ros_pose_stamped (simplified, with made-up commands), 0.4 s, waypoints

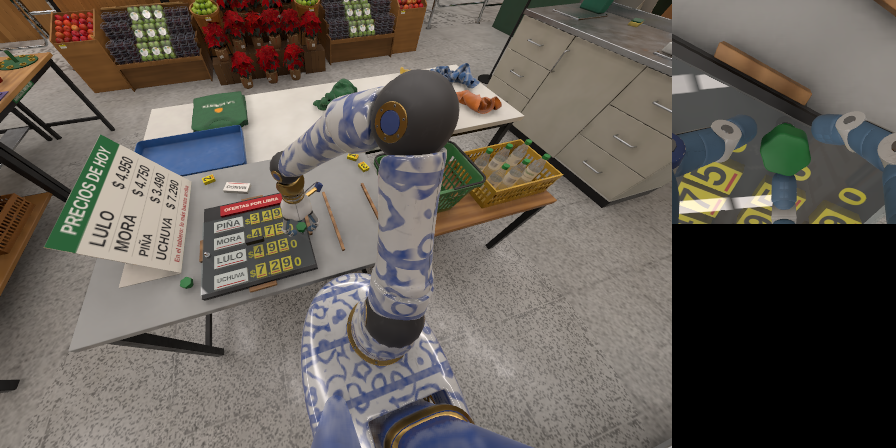R 416 118 58, 0 -1 -100, -100 2 0, 42, tips 0 -29 146, 25 15 146, -26 15 146. Base. Camera 7 130 669, 52 -17 -84, -30 -95 0
pose: {position: {x: 0.4161, y: 0.1184, z: 0.0578}, orientation: {x: 0.701, y: -0.713, z: 0.004, w: 0.002}}
gripper: {position: 0.0421}
thumb: {thumb_x: 0.0000, thumb_y: -0.0286, thumb_z: 0.1462}
index: {index_x: 0.0250, index_y: 0.0148, index_z: 0.1465}
middle: {middle_x: -0.0255, middle_y: 0.0148, middle_z: 0.1464}
base: {forward: 0.0000, left: 0.0000, turn_left: 0.000}

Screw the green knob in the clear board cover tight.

pose: {position: {x: 0.4161, y: 0.1185, z: 0.0585}, orientation: {x: 0.646, y: -0.764, z: 0.002, w: -0.002}}
gripper: {position: 0.0260}
thumb: {thumb_x: 0.0000, thumb_y: -0.0210, thumb_z: 0.1452}
index: {index_x: 0.0158, index_y: 0.0092, index_z: 0.1446}
middle: {middle_x: -0.0163, middle_y: 0.0095, middle_z: 0.1445}
base: {forward: 0.0000, left: -0.0002, turn_left: 0.000}
